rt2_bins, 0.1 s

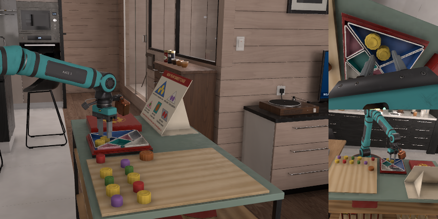R 572 428 60, 0 0 -100, -66 75 0, 47. Camera 666 -1063 512, 10 97 -23, 99 -10 1

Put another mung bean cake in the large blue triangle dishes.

0 129 111 133 128 128 114 145
